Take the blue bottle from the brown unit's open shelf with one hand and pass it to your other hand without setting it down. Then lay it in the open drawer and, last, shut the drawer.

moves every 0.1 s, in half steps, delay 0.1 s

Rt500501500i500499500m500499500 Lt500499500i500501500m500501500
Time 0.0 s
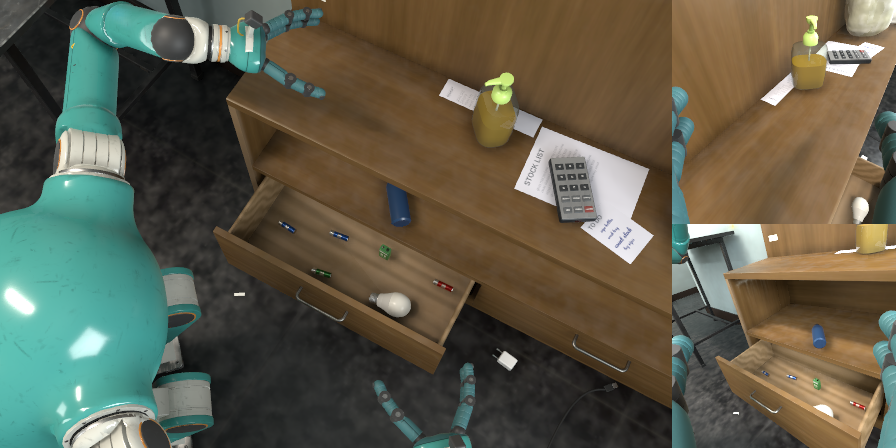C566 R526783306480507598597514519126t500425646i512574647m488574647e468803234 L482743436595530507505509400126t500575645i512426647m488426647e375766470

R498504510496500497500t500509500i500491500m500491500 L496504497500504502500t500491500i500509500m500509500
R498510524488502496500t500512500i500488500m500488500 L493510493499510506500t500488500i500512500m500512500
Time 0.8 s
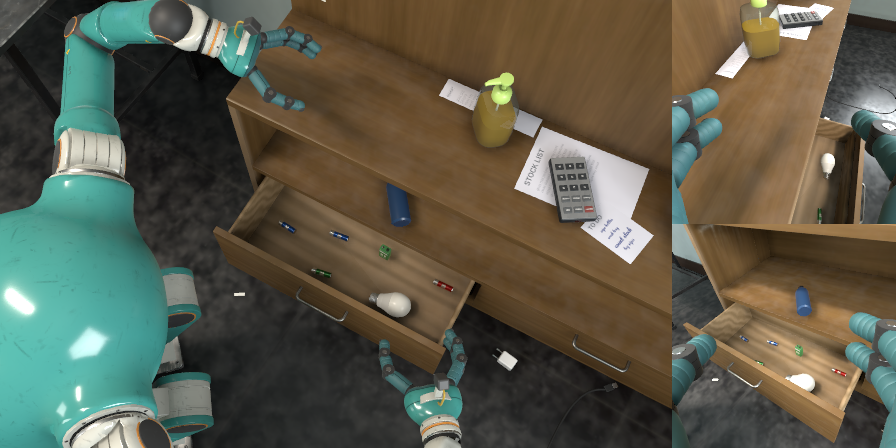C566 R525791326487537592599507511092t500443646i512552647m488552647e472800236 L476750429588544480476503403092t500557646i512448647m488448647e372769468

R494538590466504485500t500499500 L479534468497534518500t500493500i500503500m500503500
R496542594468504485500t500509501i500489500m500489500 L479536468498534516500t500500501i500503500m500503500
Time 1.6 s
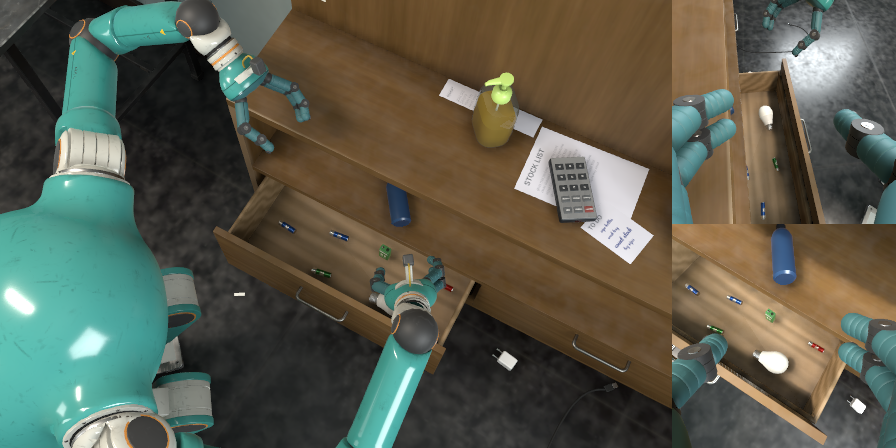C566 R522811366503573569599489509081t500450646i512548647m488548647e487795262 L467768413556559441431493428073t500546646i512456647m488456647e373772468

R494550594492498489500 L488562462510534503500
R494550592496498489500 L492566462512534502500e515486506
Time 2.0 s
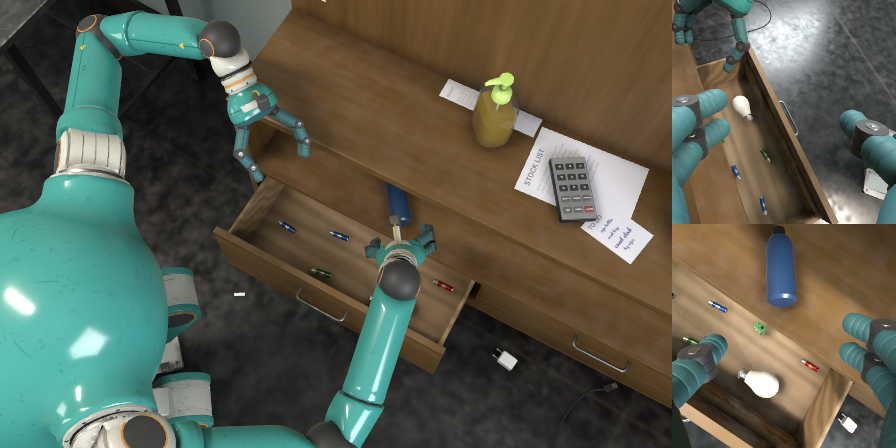C566 R521821384508576565598481511081t500450645i512548647m488548647e487796280 L464780405540564434417495445079t500549645i512453647m488453647e376771469

R496534556505498493500 L505570479521526495500
R498524540 L508564487521518493500
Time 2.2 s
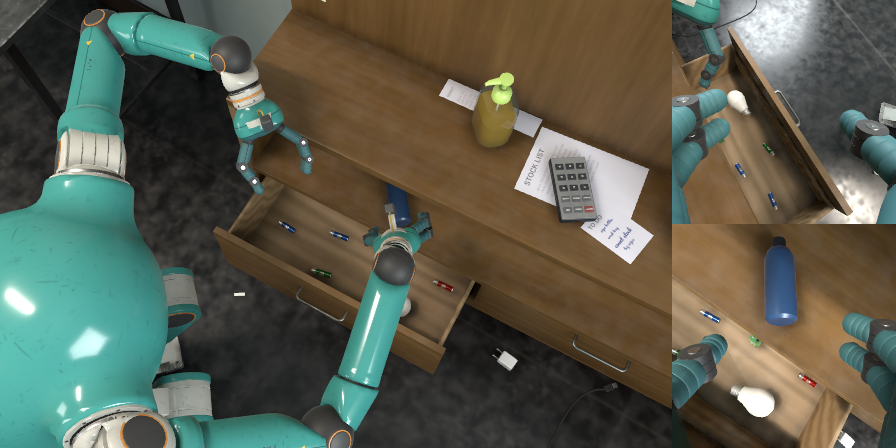C566 R520827395510575566597477511081t500450645i512548647m488548647e485797287 L464791401531570436410501457079t500549645i512453647m488453647e379768470

R499514522502500498500 L509550491519512495500
R500504510 L507534495515508496500
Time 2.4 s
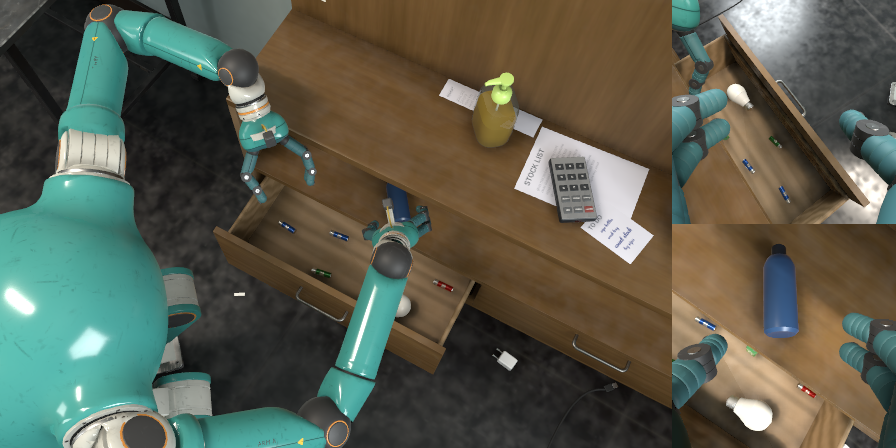C566 R520829398511574567596476512081t500450645i512548647m488548647e484798291 L465797400529574439407506463079t500549645i512453647m488453647e382766470

L504520499509506497500
R500500500
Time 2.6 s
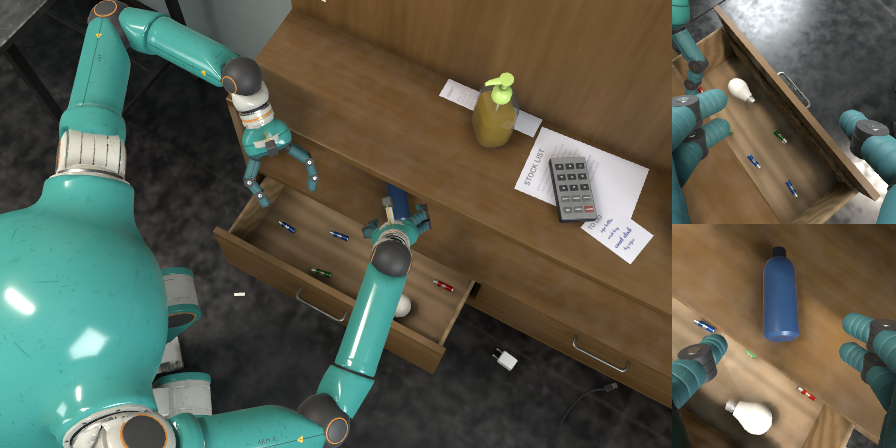C566 R520829399511573567596476511081t500450645i512548647m488548647e484798292 L466800400528576442406509466079t500549645i512453647m488453647e384763471

hold
hold
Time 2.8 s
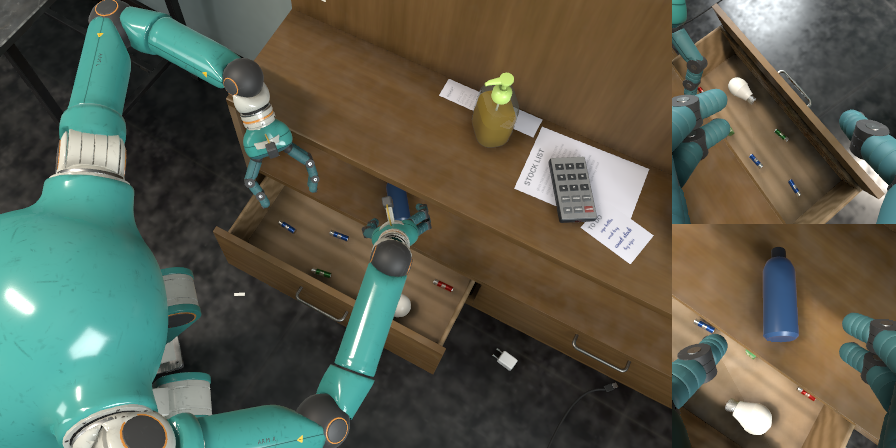C566 R520829399511573567596476511081t500450645i512548647m488548647e484798292 L466801400528577442406510467079t500549645i512453647m488453647e385763471

R500502500t500502500
R503514509t500506500i500496500m500496500
R504530517499500504500
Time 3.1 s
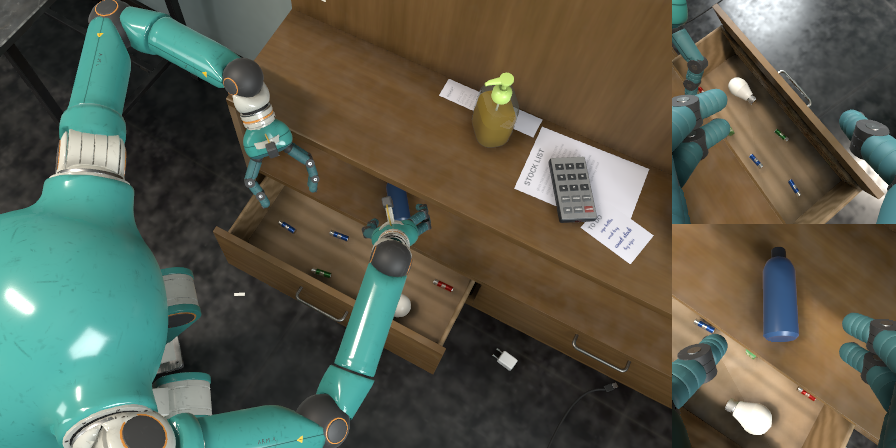C566 R520829399511573567596476511081t500450645i512548647m488548647e484798292 L466801400528577442406510467079t500549645i512453647m488453647e385763471

R504544525499500506500t500504500i500496500m500496500
R507550531499502506500i500496500m500496500
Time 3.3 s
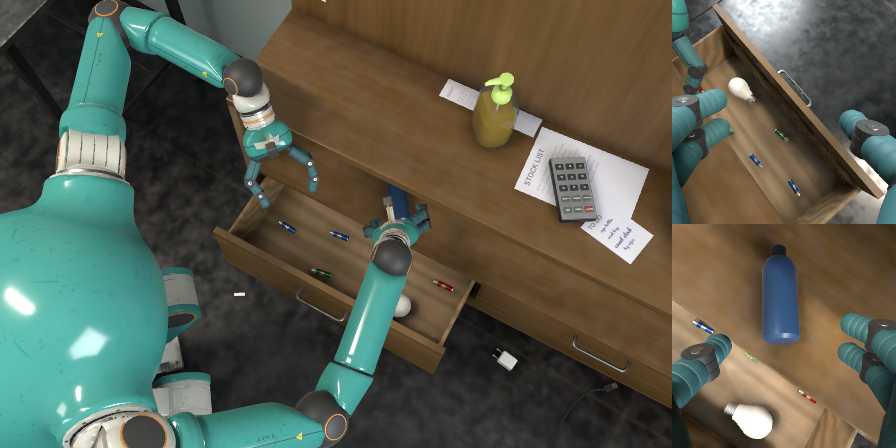C566 R521832401510574567597477511075t500454645i512546647m488546647e483799294 L466801400528577442406510467079t500549645i512453647m488453647e385763471

R507552533497502506500t500501500i500495500m500495500
R506550529497500506500t500504500
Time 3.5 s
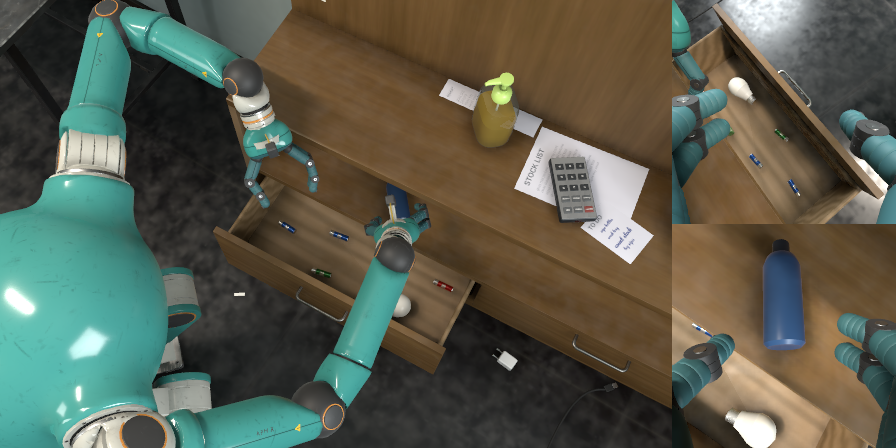C566 R521838404508574567597479511072t500456645i512544647m488544647e482798299 L466801400528577442406510467079t500549645i512453647m488453647e385763471

R504542525499500506500i500495500m500495500
R505536521t500505500i500495500m500495500
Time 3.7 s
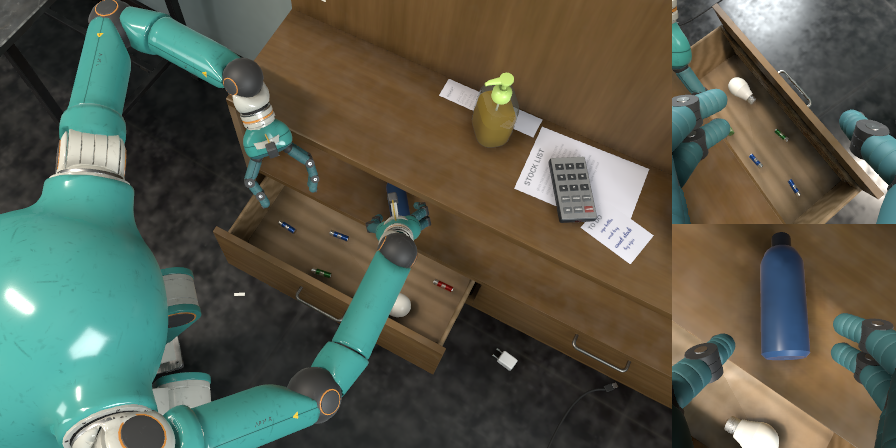C566 R522844407507575566598482511068t500457645i512542647m488542647e480797304 L466801400528577442406510467079t500549645i512453647m488453647e385763471

R503530519500500502500t500505500i500495500m500495500
R504522515498500502500t500505500i500495500m500495500
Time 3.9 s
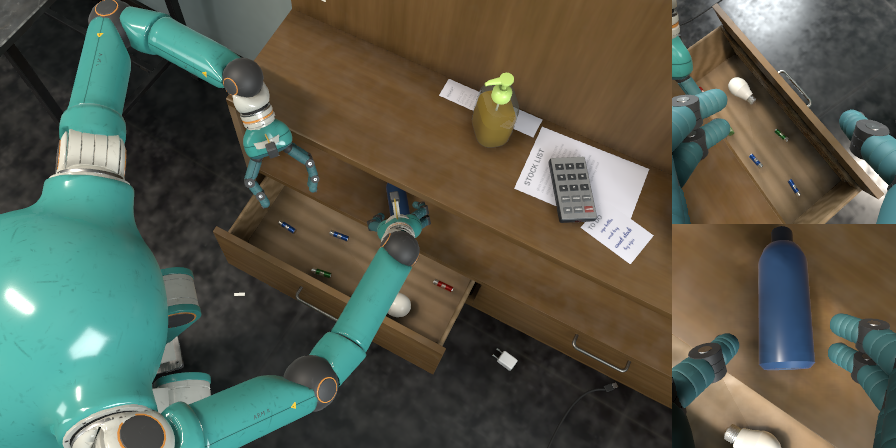C566 R522848410505575566598483511063t500459645i512539647m488539647e479796309 L466801400528577442406510467079t500549645i512453647m488453647e385763471

R503512509t500505500i500495500m500495500
R502504502500502500500t500505500i500495500m500495500
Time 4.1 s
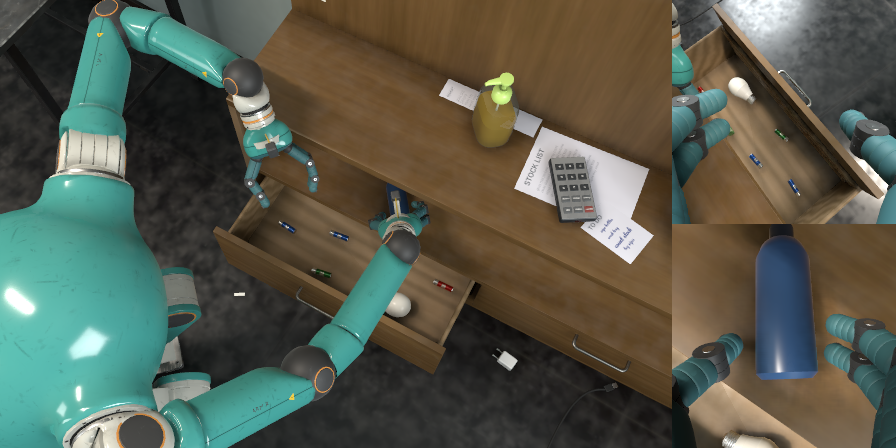C566 R523850412505576565598484511057t500462645i512536647m488536647e478794313 L466801400528577442406510467079t500549645i512453647m488453647e385763471

R500500500t500505500i500495500m500495500
Rt500505500i500494500m500494500
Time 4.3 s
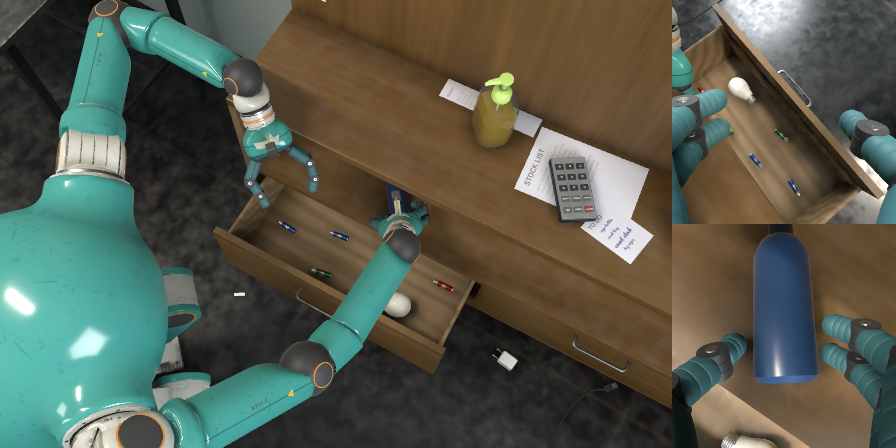C566 R523851412505576565598484511051t500465646i512534647m488534647e477794313 L466801400528577442406510467079t500549645i512453647m488453647e385763471

Rt500505500i500494500m500494500
Rt500505500i500494500m500494500
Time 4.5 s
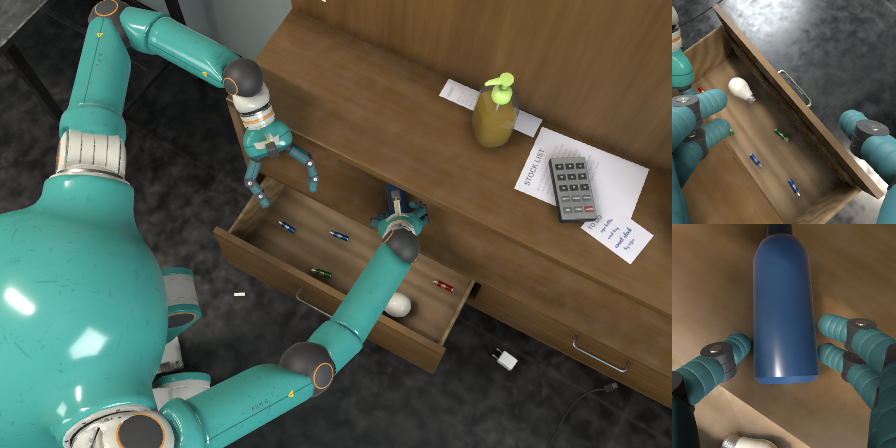C566 R523851412505576565598484511046t500468646i512531647m488531647e477794313 L466801400528577442406510467079t500549645i512453647m488453647e385763471

Rt500505500i500494500m500494500
Rt500505499i500495499m500496499
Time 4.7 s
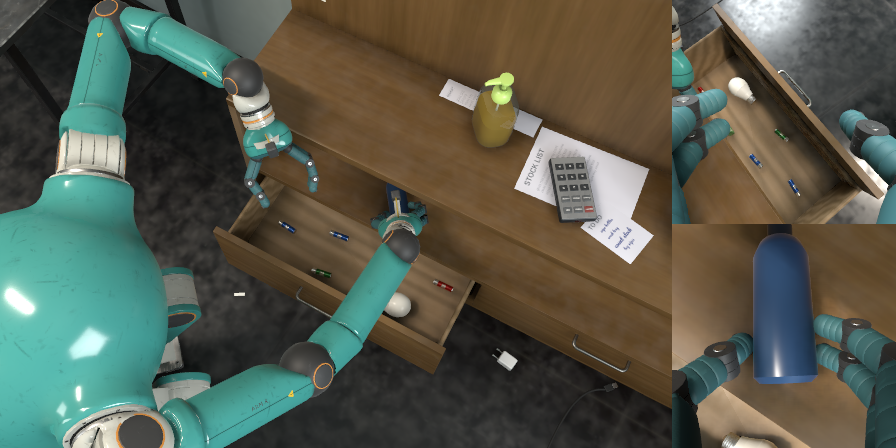C566 R523851412505576565598484511040t500470646i512528647m488528647e477794313 L466801400528577442406510467079t500549645i512453647m488453647e385763471

Rt500516495i500488496m500488496
Rt500526490i500480493m500480493
R498498498t500528488i500479492m500479492
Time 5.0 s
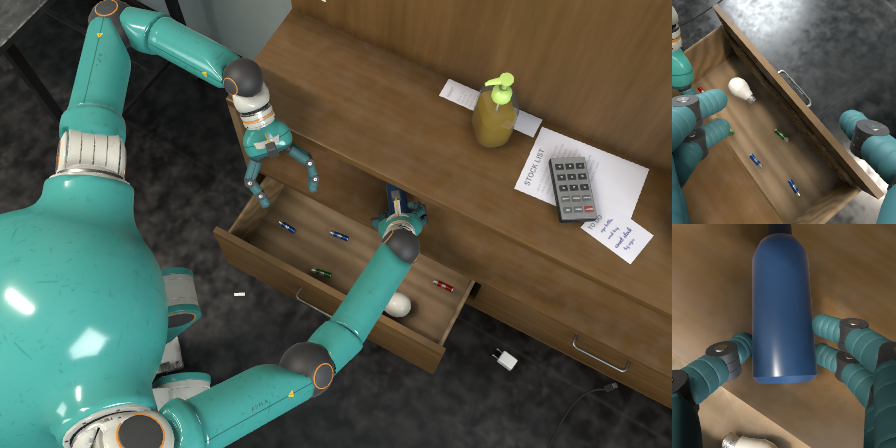C566 R523851412505576565598484511039t500471646i512527647m488527647e477794313 L466801400528577442406510467079t500549645i512453647m488453647e385763471

R497482495t500529489i500478493m500478493
R492462489500498500500t500528489
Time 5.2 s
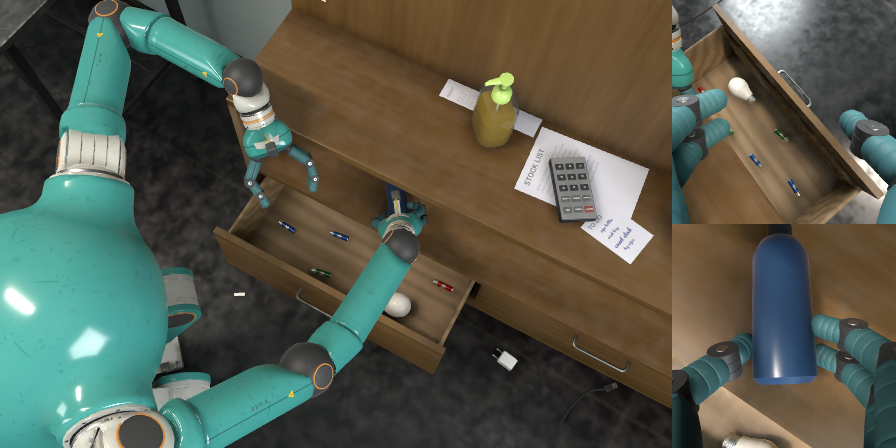C566 R523851412505576565598484511037t500472645i512526646m488526646e477795313 L466801400528577442406509467079t500549645i512453647m488453647e385763471

R475448476501496496500e519516440
R455444463501494494500
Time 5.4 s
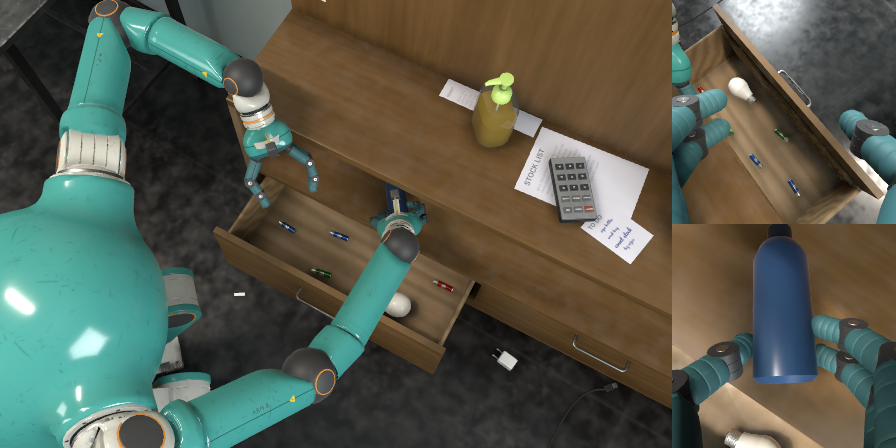C566 R522848411505576565598484511036t500472645i512526646m488526646e479795310 L466801400528577442406509467079t500549645i512453647m488453647e385763471

R440444454501492492500
R435448452499490492500
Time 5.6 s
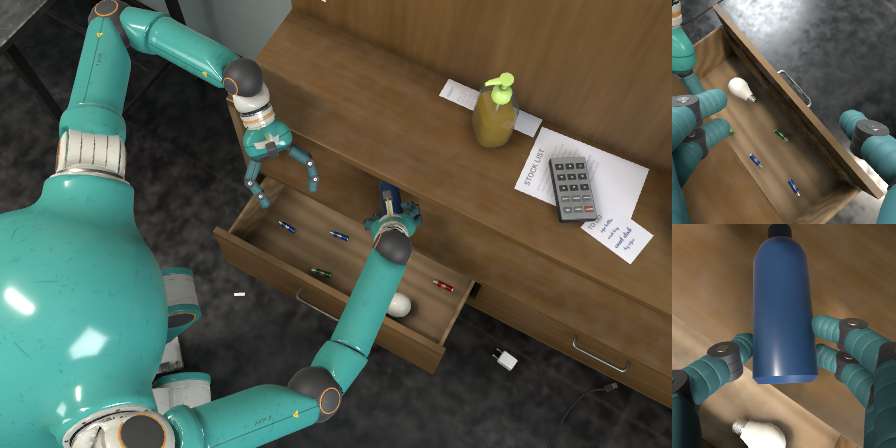C566 R517841406506576565597482513036t500472645i512526646m488526646e481798301 L466801400528577442406510467079t500549645i512453647m488453647e385763471

R431452449499490492500
R429456449501488494500
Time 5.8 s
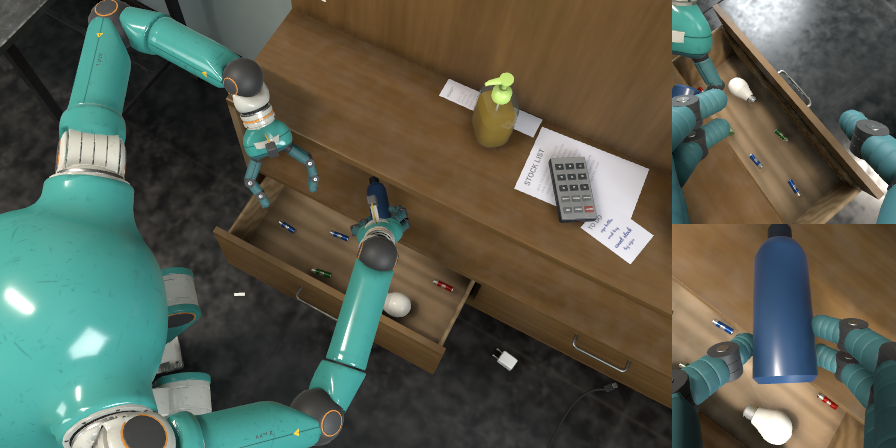C566 R510835401506576565596478516036t500472645i512526646m488526646e481801293 L466801400528576442406510467079t500549645i512453647m488453647e385763471

R425460446501488494500
R427462446501488494500e501508443
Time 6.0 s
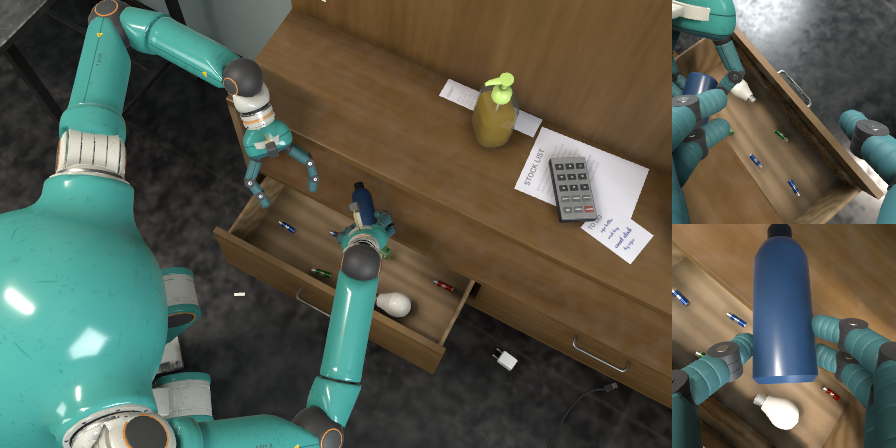C566 R502830395506575566595475520036t500472645i512526646m488526646e481803286 L466801400528576442406510467079t500549645i512453647m488453647e385763471

R427464448501488494500e500504447
R429464449501486496500e499504453
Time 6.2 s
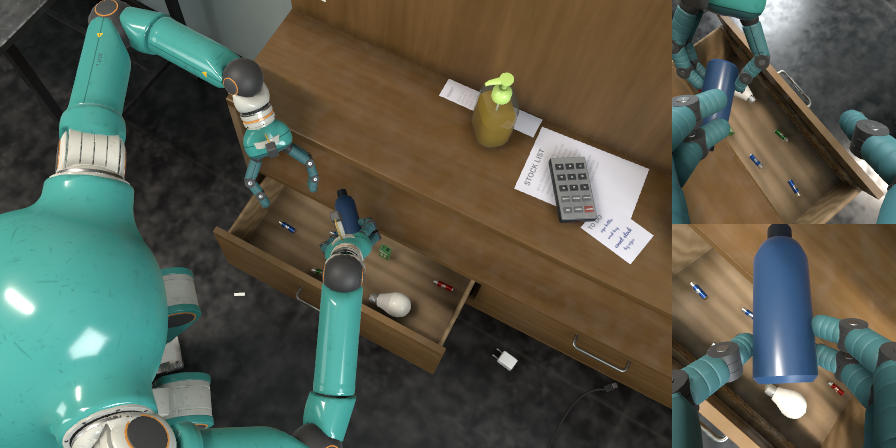C566 R494826389505575566593472524036t500472645i512526646m488526646e481805279 L466801400528576442406510467079t500549645i512453647m488453647e385763471

R436468454501488496500e498502461
R449474462500490498500
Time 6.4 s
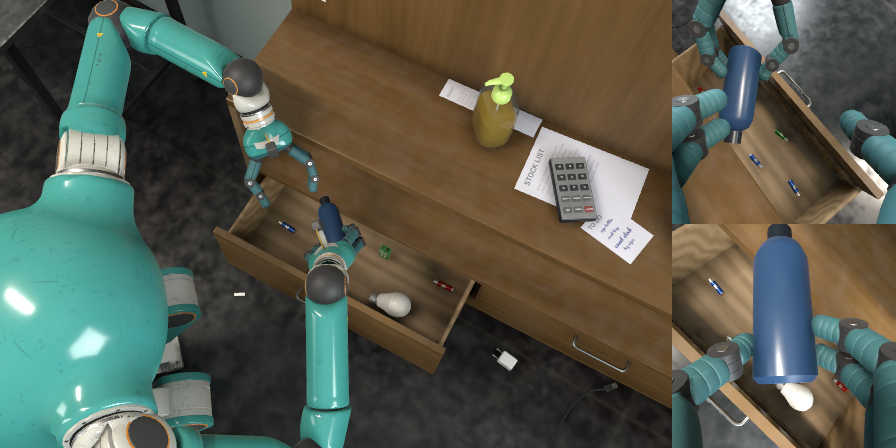C566 R488823385504575566592471527036t500472645i512526646m488526646e481805274 L466801400528576442406510467079t500549645i512453647m488453647e385763471

R461480474500492498500
R474486482
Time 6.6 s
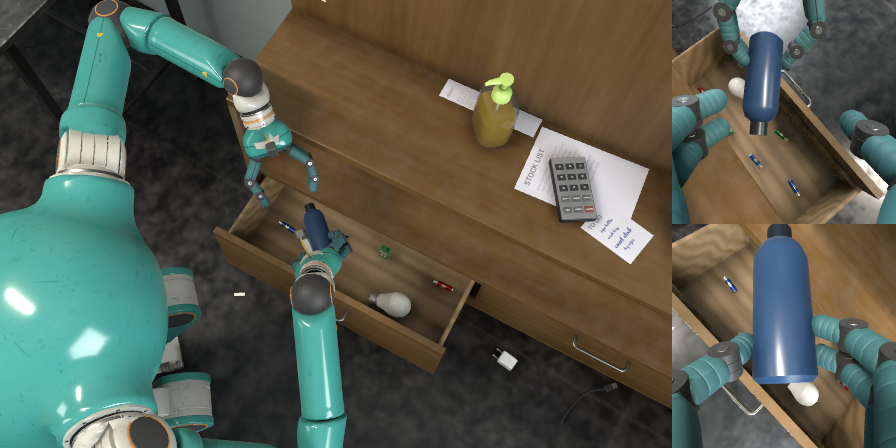C566 R482820380503575567590469530036t500472645i512526646m488526646e480805271 L466801400528577442406509467079t500549645i512453647m488453647e385763471

R485494490502496500500
hold
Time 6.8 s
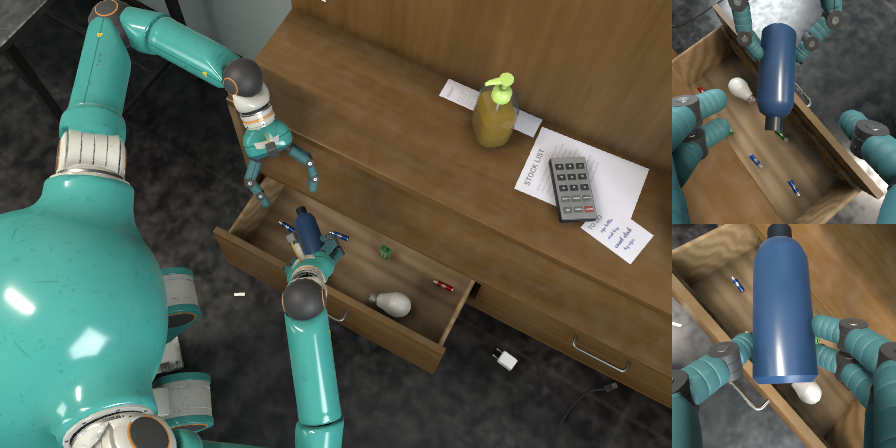C566 R478818377502574567589468533036t500472645i512526646m488526646e480805269 L466801400528577442406509467079t500549645i512453647m488453647e385763471

hold
hold
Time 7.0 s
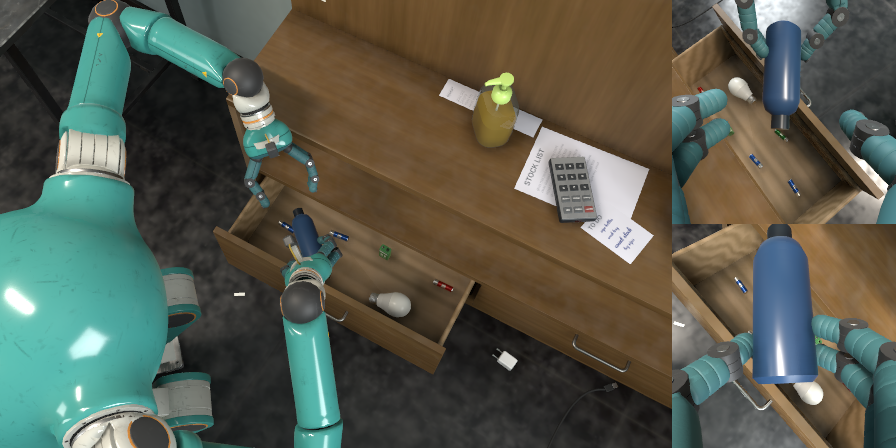C566 R477818376501574567589468533036t500472645i512526646m488526646e480806268 L466801400528577442406509467079t500549645i512453647m488453647e385763471

L506518489t500494500i500505500m500505500
L514538476502498498500
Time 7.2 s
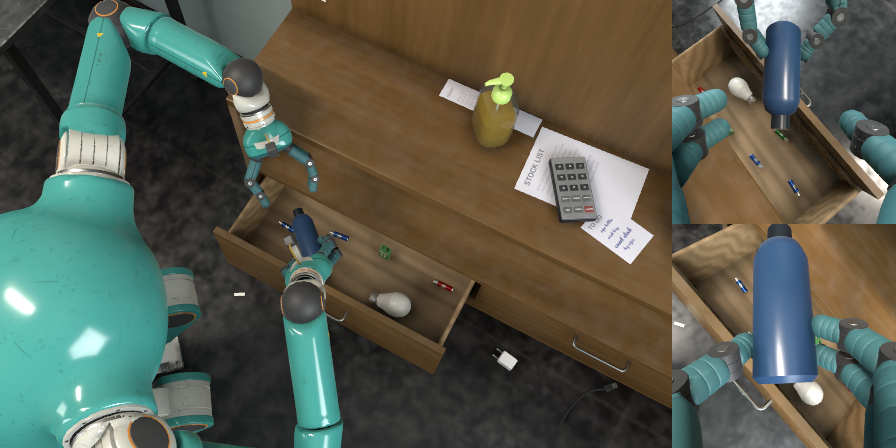C566 R477818376501574567589468534036t500472645i512526646m488526646e480805268 L466801400528577442406510467079t500549645i512453647m488453647e385763471

L517552466503498496500
R500498500 L518556464501498496500t500496500i500505500m500505500
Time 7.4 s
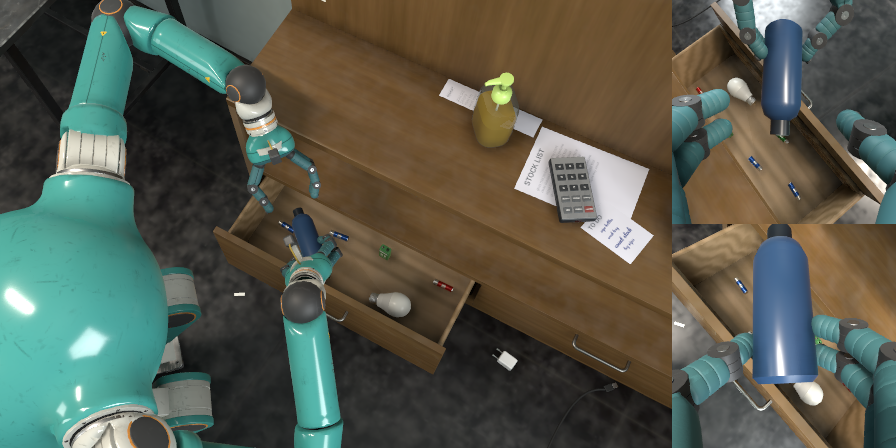C566 R477818376501574567589468534036t500472645i512526646m488526646e480805268 L467805397528577443406510467073t500545645i512456647m488456647e388761471

L517554468501498496500t500496500i500505500m500505500
L514548472501498496500t500496500i500505500m500505500
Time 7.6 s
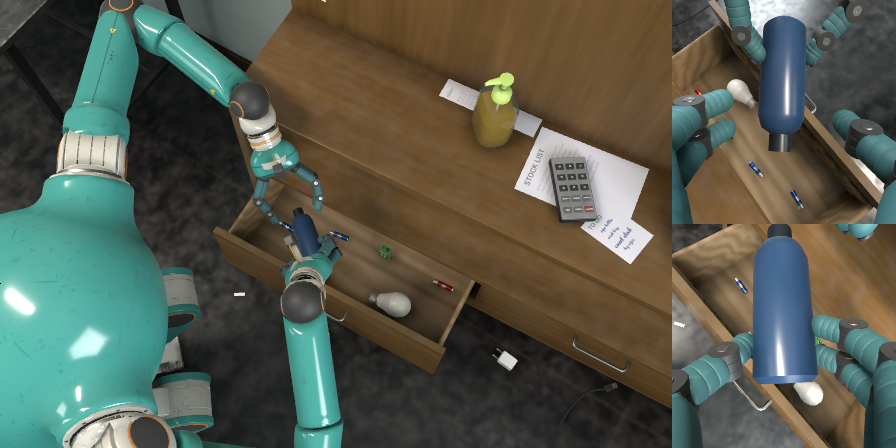C566 R477818376501574567589468534036t500472645i512526646m488526646e480805269 L469811394530577443407511466069t500543645i512458647m488458647e392759472

L512538476501500496500t500495500i500505500m500505500
L509528481t500495500i500505500m500505500
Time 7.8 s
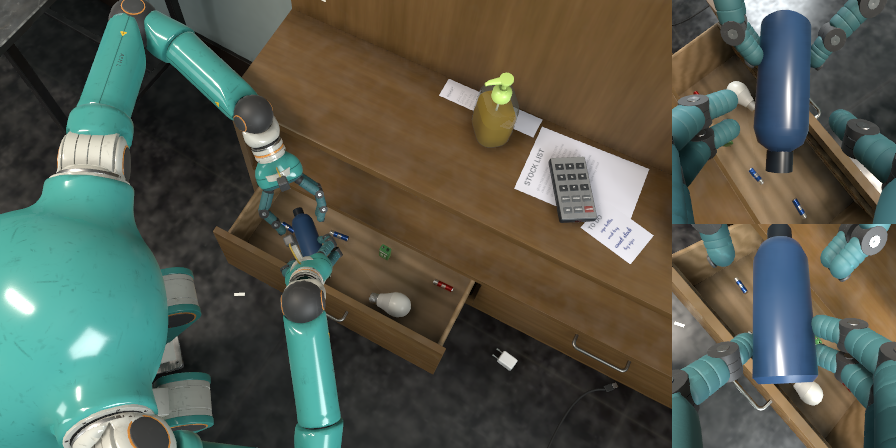C566 R477818376501574567589468534036t500472645i512526646m488526646e480805269 L471816391531577444407513466063t500540645i512461647m488461647e396763471

L506516489t500495500i500505500m500505500
Lt500495500i500505500m500505500
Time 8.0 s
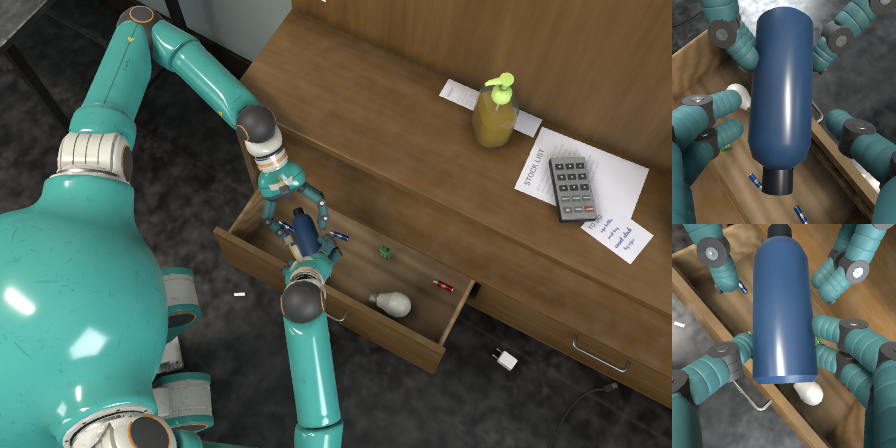C566 R477818376501574567589468534036t500472645i512526646m488526646e480805269 L472820388532576444407514466057t500538645i512463647m488463647e397768470

Lt500495500i500505500m500505500
Lt500495500i500505500m500505500
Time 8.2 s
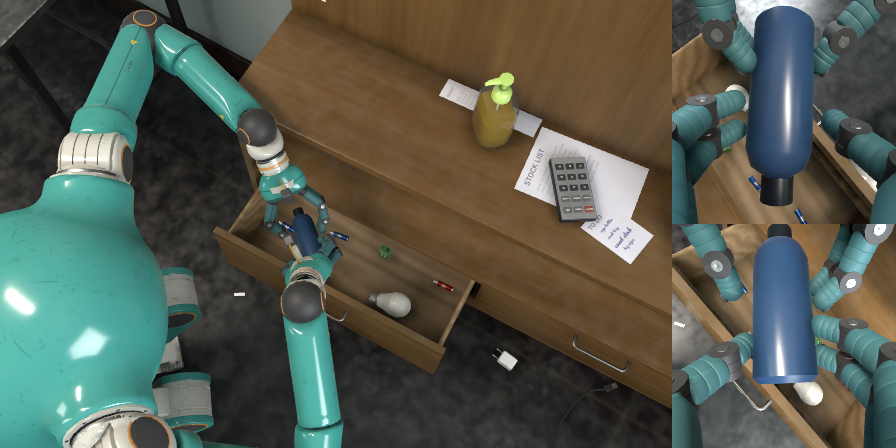C566 R477818376501574567589468534036t500472645i512526646m488526646e480805269 L472820388532576444407514466052t500535645i512466647m488466647e398770470

Lt500495500i500505500m500505500
Lt500495500i500505500m500505500
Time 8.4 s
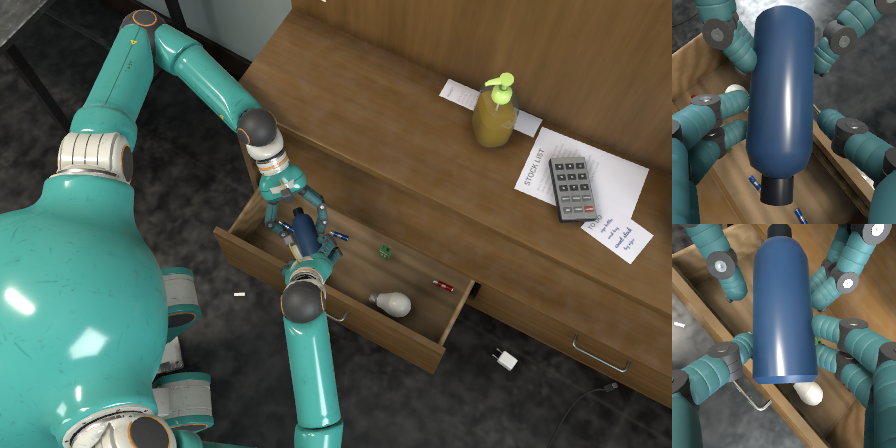C566 R477818376501574567589468534036t500472645i512526646m488526646e480805269 L472820388532576444407514466046t500532645i512469647m488469647e398769470

Lt500495500i500500499m500505500
Lt500495500i500499500m500505500
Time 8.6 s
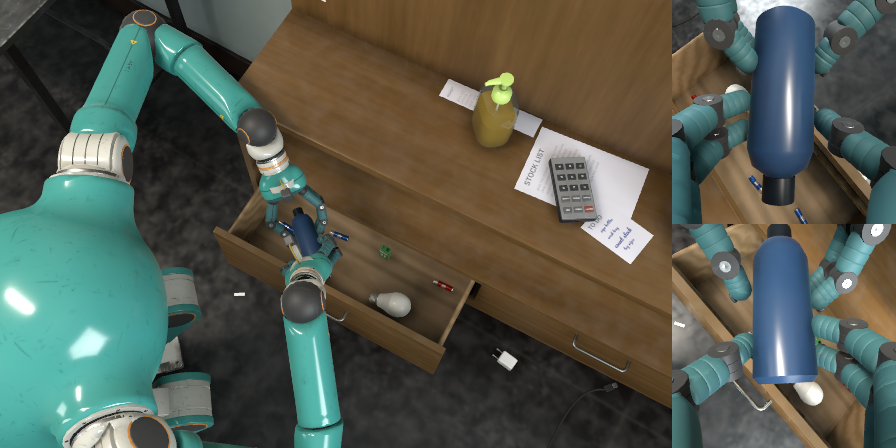C566 R477818376501574567589468534036t500472645i512526646m488526646e480805268 L472820388532576444407514466042t500529645i512470647m488471647e398769470

Lt500495499i500505499m500504499
Lt500485495i500515497m500512496
Lt500481493i500519495m500517495
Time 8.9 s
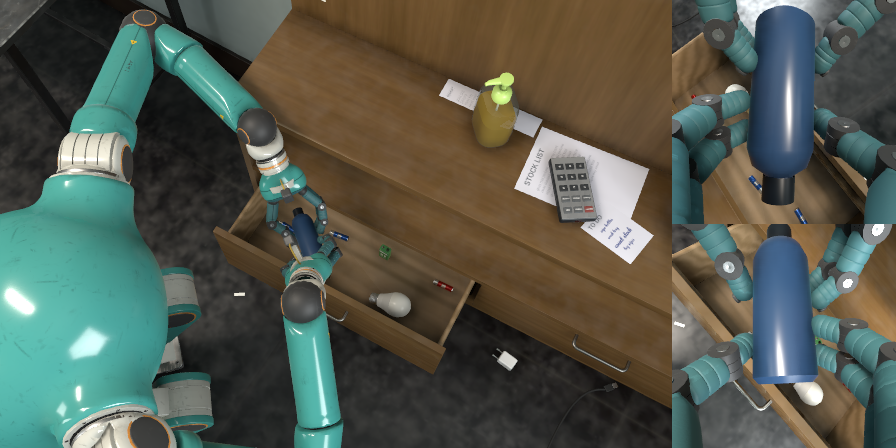C566 R477818376501574567589468534036t500472645i512526646m488526646e480805268 L472820388532576444407514466039t500527646i512469647m488472647e398769470

Lm500516495
R500500500t500522492i500483495m500483495 Lt500481493i500518495
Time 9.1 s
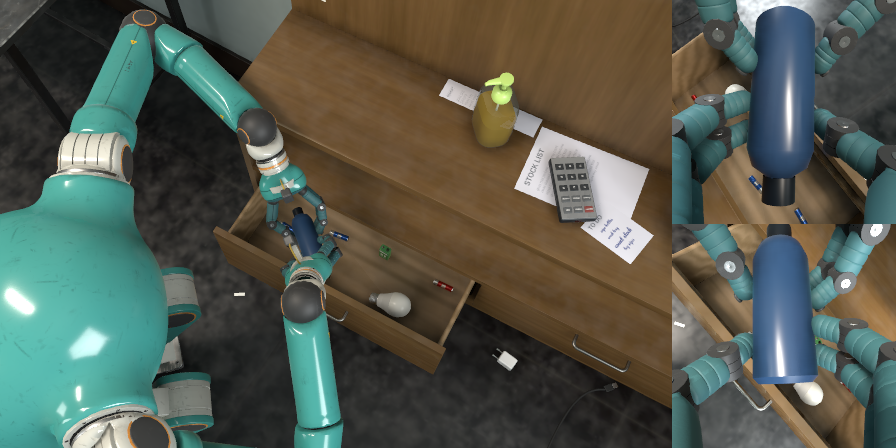C566 R477818376501574567589468534036t500472645i512526646m488526646e480805268 L472820388532576444407514466037t500526645i512471647m488473647e398769470

Rt500508498i500494499m500494499
Rt500499500i500501500m500501500
Rt500498500i500502500m500502500
Rt500497500i500503500m500503500
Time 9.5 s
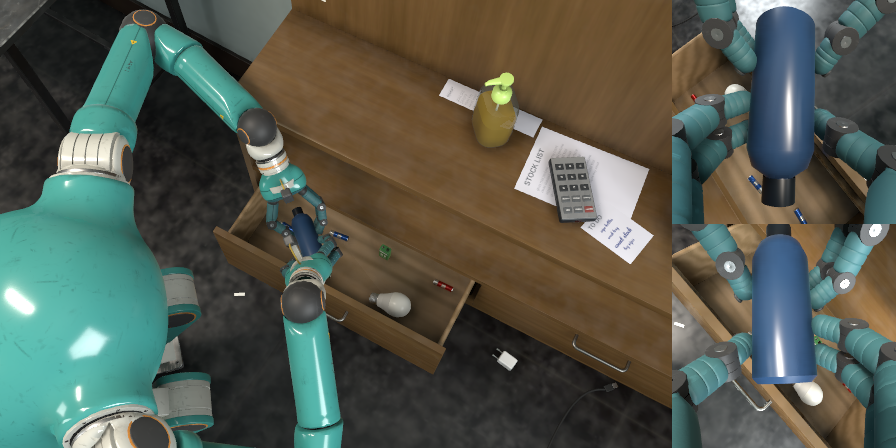C566 R477818376501574567589468534040t500470645i512527647m488527647e480805268 L472820388532576444407514466036t500526645i512471646m488474646e398769470

Rt500497500i500504500m500504500
Rt500488500i500512500m500512500
